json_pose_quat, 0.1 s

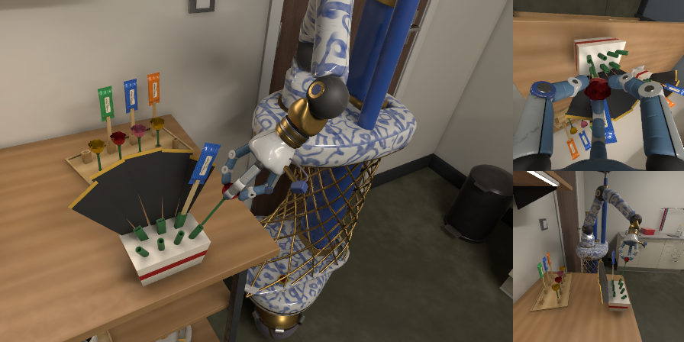R 470 343 222, 56 -17 -81, 76 -30 58, 31, tips 0 -24 146, 20 11 146, -21 12 146. Base. Camera 778 870 762, -44 -65 -62, -87 47 12
{"arm": {"position": [0.470, 0.343, 0.222], "rotation": [0.239, 0.785, 0.540, 0.190], "gripper": 0.031, "thumb": [0.000, -0.024, 0.146], "index": [0.020, 0.011, 0.146], "middle": [-0.021, 0.012, 0.146]}, "base": [0.000, 0.000, 0.000]}

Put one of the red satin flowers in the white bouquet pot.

{"arm": {"position": [0.468, 0.340, 0.217], "rotation": [0.239, 0.785, 0.540, 0.189], "gripper": 0.016, "thumb": [0.000, -0.020, 0.144], "index": [0.015, 0.009, 0.144], "middle": [-0.016, 0.009, 0.144]}}
